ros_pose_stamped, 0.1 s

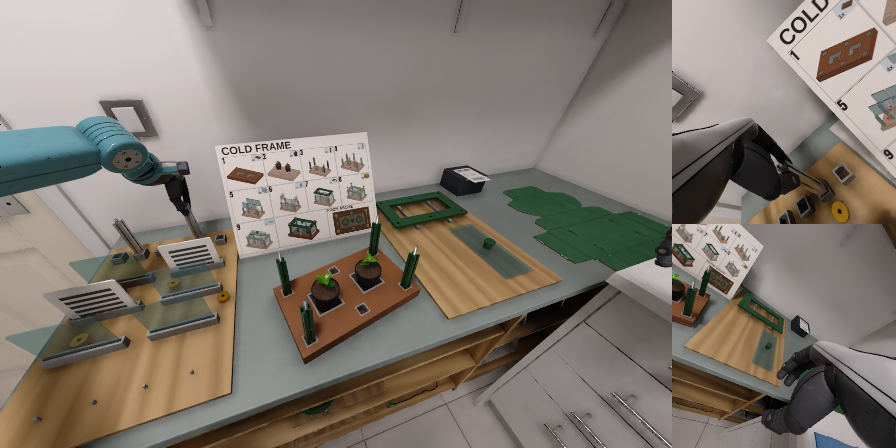R 425 -427 1051, 0 0 -100, 100 6 0, 46, tips 15 16 124, 24 77 125, 6 77 125. L 637 436 960, 3 1 -100, -92 -39 -3, 3, tips 15 -32 124, 16 -58 125, 7 -44 68. Base. Head 6 37. Camera 199 9 1272, 79 8 -61, 10 -99 0
right_pose: {position: {x: 0.4251, y: -0.4274, z: 1.0513}, orientation: {x: 0.684, y: 0.729, z: 0.000, w: 0.001}}
right_gripper: {position: 0.0460}
right_thumb: {thumb_x: 0.0150, thumb_y: 0.0164, thumb_z: 0.1243}
right_index: {index_x: 0.0238, index_y: 0.0773, index_z: 0.1254}
right_middle: {middle_x: 0.0065, middle_y: 0.0775, middle_z: 0.1253}
left_pose: {position: {x: 0.6371, y: 0.4363, z: 0.9600}, orientation: {x: -0.835, y: 0.550, z: -0.010, w: 0.009}}
left_gripper: {position: 0.0035}
left_thumb: {thumb_x: 0.0152, thumb_y: -0.0325, thumb_z: 0.1242}
left_index: {index_x: 0.0158, index_y: -0.0578, index_z: 0.1253}
left_middle: {middle_x: 0.0065, middle_y: -0.0442, middle_z: 0.0675}
base: {forward: 0.0000, left: 0.0000, turn_left: 0.000}
head: {pan: 0.101, tilt: 0.650}

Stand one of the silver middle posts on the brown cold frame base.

right_pose: {position: {x: 0.4251, y: -0.4275, z: 1.0513}, orientation: {x: 0.684, y: 0.729, z: 0.001, w: 0.001}}
right_thumb: {thumb_x: 0.0152, thumb_y: 0.0163, thumb_z: 0.1243}
right_index: {index_x: 0.0237, index_y: 0.0767, index_z: 0.1253}
right_middle: {middle_x: 0.0065, middle_y: 0.0777, middle_z: 0.1253}
left_pose: {position: {x: 0.6353, y: 0.4250, z: 1.0060}, orientation: {x: -0.835, y: 0.550, z: -0.010, w: 0.010}}
left_gripper: {position: 0.0000}
left_thumb: {thumb_x: 0.0170, thumb_y: -0.0476, thumb_z: 0.1186}
left_index: {index_x: 0.0185, index_y: -0.0421, index_z: 0.1194}
left_middle: {middle_x: 0.0065, middle_y: -0.0442, middle_z: 0.0645}
base: {forward: -0.0001, left: 0.0000, turn_left: 0.000}
head: {pan: 0.103, tilt: 0.650}
